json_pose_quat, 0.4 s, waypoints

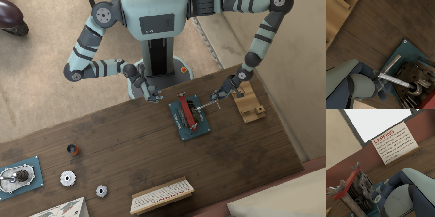R 378 -15 101, 28 95 -17, 96 -29 -1, 0, tips 17 37 67, 15 40 104, 5 37 62, -8 34 55. L 427 198 126, 18 -94 -29, 0 -29 96, 0, tips 13 -52 97, 19 -37 103, 4 -26 96, -9 -37 47. Base. Camera 834 -45 1335, -31 2 -95, 13 99 -2
{"right": {"position": [0.378, -0.015, 0.101], "rotation": [0.390, -0.616, -0.453, -0.514], "gripper": 0.000, "thumb": [0.017, 0.037, 0.067], "index": [0.015, 0.040, 0.104], "middle": [0.005, 0.037, 0.062], "ring": [-0.008, 0.034, 0.055]}, "left": {"position": [0.427, 0.198, 0.126], "rotation": [0.593, 0.800, 0.053, 0.074], "gripper": 0.000, "thumb": [0.013, -0.052, 0.097], "index": [0.019, -0.037, 0.103], "middle": [0.004, -0.026, 0.096], "ring": [-0.009, -0.037, 0.047]}, "base": [0.000, 0.000, 0.000]}

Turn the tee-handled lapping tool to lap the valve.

{"right": {"position": [0.378, -0.014, 0.101], "rotation": [0.389, -0.616, -0.453, -0.514], "thumb": [0.018, 0.037, 0.068]}, "left": {"position": [0.434, 0.211, 0.110], "rotation": [0.493, 0.744, -0.305, 0.331], "thumb": [0.019, -0.073, 0.079], "index": [0.014, -0.021, 0.093], "middle": [0.003, -0.023, 0.094], "ring": [-0.009, -0.036, 0.047]}}
